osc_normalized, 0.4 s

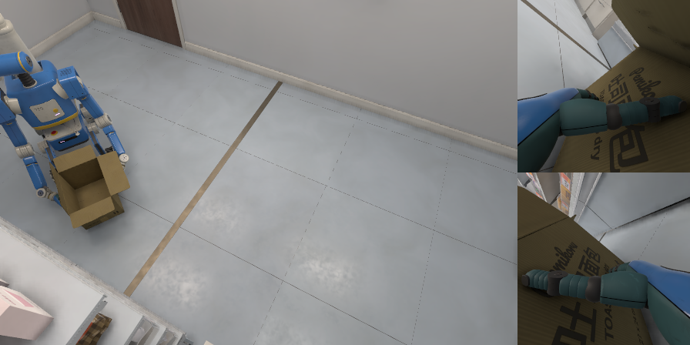R 557 -123 103, 20 98 -5, 94 -21 -27, 96, tips 103 -1 85, 24 126 113, 5 135 116. L 553 116 103, 24 -97 -5, -93 -24 27, 96, tips 104 2 83, 24 -124 114, 5 -135 116. Base. Camera 2103 461 1959, -48 29 -83, 51 86 0

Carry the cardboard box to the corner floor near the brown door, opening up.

[0.003, 0.008, 0.297, 0.000, 0.000, 0.000, -1.00, 0.004, -0.009, -0.010, 0.006, 0.028, -0.017, 0.005, 0.006, -0.002, 0.003, -0.008, 0.296, 0.000, 0.000, 0.000, -1.00, 0.007, 0.003, -0.004, 0.000, 0.000, 0.000, 0.000, 0.000, 0.000, 0.000, 0.000, 0.000]
